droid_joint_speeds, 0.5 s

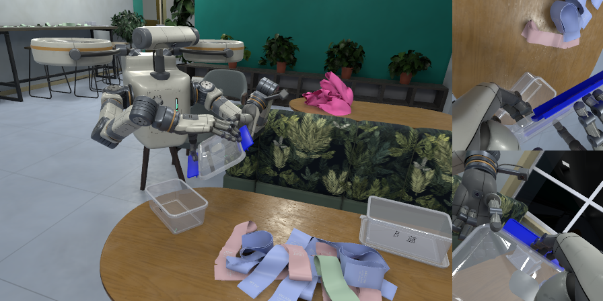R joints 77 15 -34 56 95 -74 -40, 572 16 234, 8 51 -85, 30 81 51, 96, tips 15 -21 119, 21 113 120, 4 114 122, -12 113 118, -28 104 103. L joints 60 27 -14 91 81 -100 134, 514 71 250, 16 -99 -6, -23 -10 97, 34, tips 15 -23 124, 24 -71 125, 6 -72 125, -10 -40 66, -21 -39 60. Torso joints 268. Camera 1313 -322 566, -83 41 -39, 43 90 4

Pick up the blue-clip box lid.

[0.00, 0.00, 0.00, 0.00, 0.00, 0.00, 0.00, 0.00, 0.000, 0.000, 0.000, 0.000, 0.000, 0.000, 0.000, 0.000, 0.000, 0.000, 0.000, 0.000, 0.000, 0.000, 0.000, 0.00, 0.00, 0.00, 0.00, 0.00, 0.00, -0.01, 0.76, -0.001, -0.006, 0.003, -0.001, 0.007, 0.000, 0.000, 0.015, 0.001, 0.000, 0.000, 0.002, 0.000, 0.000, 0.000, 0.000]
